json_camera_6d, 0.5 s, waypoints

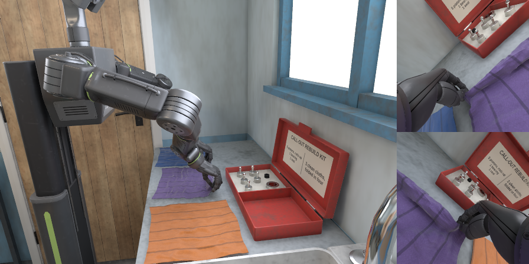R 50 208 993, 5 96 28, 99 -8 8, 0, tips 12 45 100, 21 47 106, 3 50 105, -10 42 102, -23 43 92. L 33 147 1203, 5 96 28, -99 8 -8, 0, tips 13 -50 97, 18 -51 107, 3 -41 103, -11 -40 102, -24 -41 92. Base. Camera 514, -5 -96 -28
{"right": {"position": [0.050, 0.208, 0.993], "rotation": [-0.096, -0.278, 0.956, 0.994, -0.076, 0.078], "gripper": 0.000, "thumb": [0.012, 0.045, 0.100], "index": [0.021, 0.047, 0.106], "middle": [0.003, 0.050, 0.105], "ring": [-0.010, 0.042, 0.102], "little": [-0.023, 0.043, 0.092]}, "left": {"position": [0.033, 0.147, 1.203], "rotation": [0.093, 0.276, -0.956, -0.994, 0.076, -0.075], "gripper": 0.000, "thumb": [0.013, -0.050, 0.097], "index": [0.018, -0.051, 0.107], "middle": [0.003, -0.041, 0.103], "ring": [-0.011, -0.040, 0.102], "little": [-0.024, -0.041, 0.092]}, "base": [0.000, 0.000, 0.000]}

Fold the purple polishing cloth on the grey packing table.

{"right": {"position": [0.048, 0.201, 0.990], "rotation": [-0.096, -0.277, 0.956, 0.994, -0.076, 0.078], "gripper": 0.000, "thumb": [0.017, 0.064, 0.087], "index": [0.016, 0.030, 0.097], "middle": [0.004, 0.039, 0.100], "ring": [-0.010, 0.042, 0.102], "little": [-0.023, 0.043, 0.092]}, "left": {"position": [0.031, 0.141, 1.202], "rotation": [0.095, 0.279, -0.956, -0.994, 0.075, -0.077], "gripper": 0.000, "thumb": [0.017, -0.063, 0.088], "index": [0.016, -0.027, 0.096], "middle": [0.004, -0.037, 0.100], "ring": [-0.011, -0.040, 0.102], "little": [-0.024, -0.041, 0.092]}, "base": [0.000, 0.000, 0.000]}
